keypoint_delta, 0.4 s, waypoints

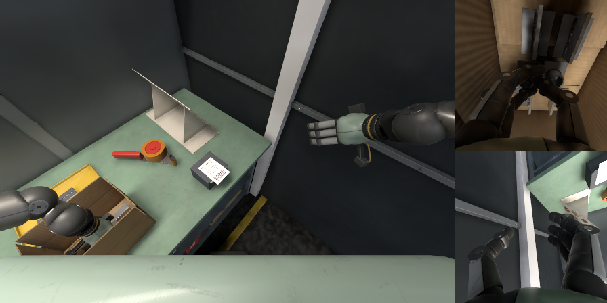R 295 418 371, -24 75 61, -94 -4 -33, 59, tips 0 -40 145, 23 37 146, 0 37 146, -23 38 146. L -407 708 121, -1 100 -1, -79 0 61, 18, tips 0 11 143, 23 13 138, 0 -25 148, -23 6 144. Base. Head 0 55. Camera 746, 0 82 57, 100 0 0

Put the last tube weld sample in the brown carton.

R500500500495499499504500502t500500500i500500500m500500500r500500501 L502502500495500502502500496t500502499i500499500m500498500r500498500 B500500500
